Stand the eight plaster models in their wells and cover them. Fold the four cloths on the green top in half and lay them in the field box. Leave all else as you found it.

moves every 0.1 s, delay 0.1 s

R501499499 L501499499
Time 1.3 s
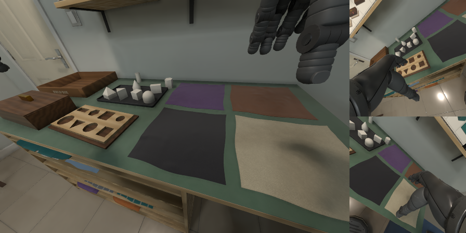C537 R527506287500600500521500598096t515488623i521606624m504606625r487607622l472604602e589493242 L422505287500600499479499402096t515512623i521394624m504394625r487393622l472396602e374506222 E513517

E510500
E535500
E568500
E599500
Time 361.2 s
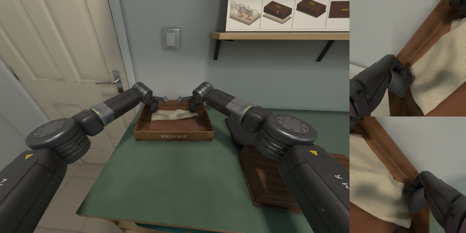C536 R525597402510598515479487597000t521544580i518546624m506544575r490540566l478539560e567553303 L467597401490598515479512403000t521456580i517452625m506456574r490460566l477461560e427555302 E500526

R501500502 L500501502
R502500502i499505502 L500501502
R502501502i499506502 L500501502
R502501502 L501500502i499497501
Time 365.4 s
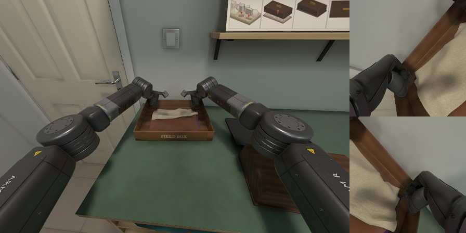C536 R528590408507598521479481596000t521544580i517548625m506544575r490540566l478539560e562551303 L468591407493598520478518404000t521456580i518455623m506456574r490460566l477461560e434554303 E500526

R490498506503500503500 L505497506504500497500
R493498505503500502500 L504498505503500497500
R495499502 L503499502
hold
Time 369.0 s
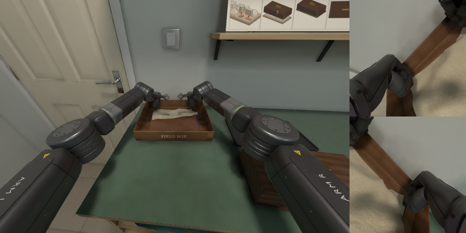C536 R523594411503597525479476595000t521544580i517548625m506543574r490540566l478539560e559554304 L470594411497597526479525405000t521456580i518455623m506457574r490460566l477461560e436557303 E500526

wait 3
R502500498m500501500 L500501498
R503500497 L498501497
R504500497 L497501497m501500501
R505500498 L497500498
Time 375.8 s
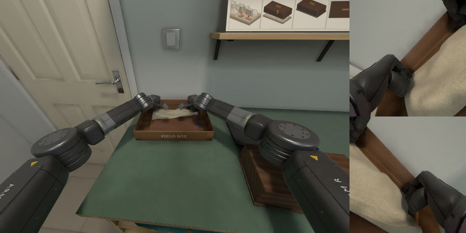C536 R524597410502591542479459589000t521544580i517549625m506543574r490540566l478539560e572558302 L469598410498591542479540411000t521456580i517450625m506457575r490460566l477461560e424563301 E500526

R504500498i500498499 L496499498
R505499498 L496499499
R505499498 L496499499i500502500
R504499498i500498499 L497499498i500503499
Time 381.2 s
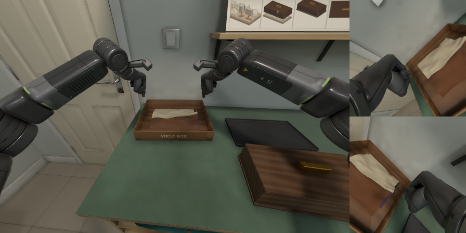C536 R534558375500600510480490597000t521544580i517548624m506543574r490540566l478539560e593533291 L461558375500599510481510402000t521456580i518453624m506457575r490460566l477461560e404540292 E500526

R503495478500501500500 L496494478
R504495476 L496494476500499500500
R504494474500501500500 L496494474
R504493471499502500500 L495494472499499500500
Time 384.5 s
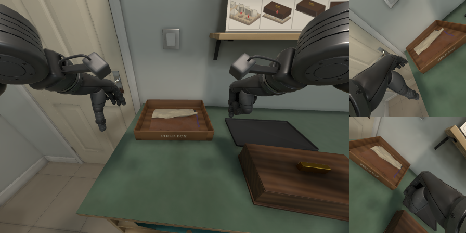C536 R542548323500600510490490599000t521544580i517548624m506543574r490540566l478539560e616528269 L452548323500600510490510401096t515511623i521394624m504394625r487396622l473400605e382536272 E500526

Rt500500502i499503501m500500501
Rt499498518i499518504m500501512r500499505l500499501
Rt497481538i500537504m499512532r500501524l501497514
Rt495458541i502547500m498540546r498527550l499510539
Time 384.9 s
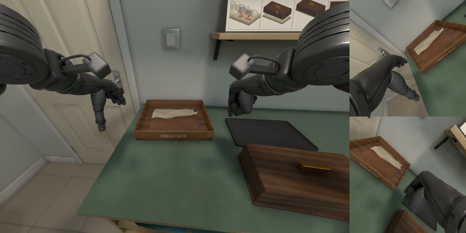C536 R542548323500600510490490599000t520542598i516563628m506544588r490539574l478537563e616528269 L452548323500600510490510401096t515512623i521394624m504394625r487393621l472395602e382536272 E500526

Rt495448525i504542496m498559537r497554550l495543546
Rt497463508i502527495m499551519r497564530l493563529
Rt499481498i503515496r500537508l495555505
Rt500492499m500510500r501517498l500525496
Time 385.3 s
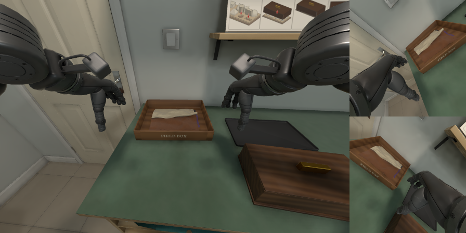C536 R542548323500600510490490599095t515492624i520601626m504603626r487599623l472594607e616528269 L452548323500600510490510401096t515512623i521394624m504394625r487393621l472395602e382536272 E500526

Rr501508498l501509496
Rl500505497
hold
hold
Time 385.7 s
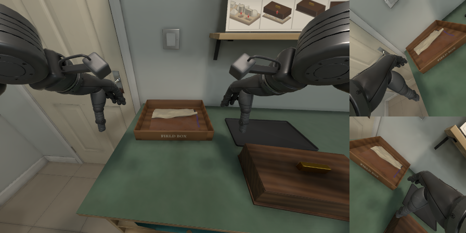C536 R542548323500600510490490599096t516488623i521602625m504606626r488607622l472603603e616528269 L452548323500600510490510401096t515512623i521394624m504394625r487393621l472395602e382536272 E500526

hold
hold
hold
hold
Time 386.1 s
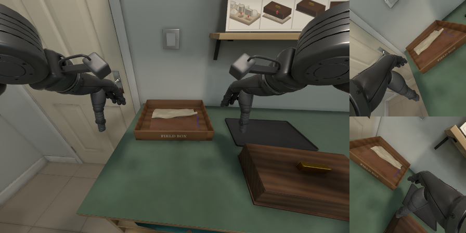C536 R542548323500600510490490599096t516488623i521602625m504606626r488607622l472603603e616528269 L452548323500600510490510401096t515512623i521394624m504394625r487393621l472395602e382536272 E500526

hold
hold
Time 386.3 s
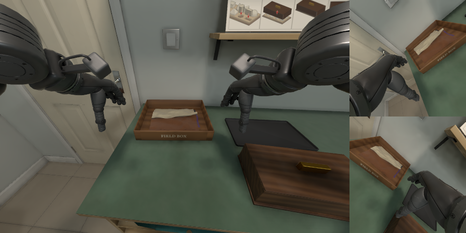C536 R542548323500600510490490599096t516488623i521602625m504606626r488607622l472603603e616528269 L452548323500600510490510401096t515512623i521394624m504394625r487393621l472395602e382536272 E500526

hold
hold
hold
hold
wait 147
done
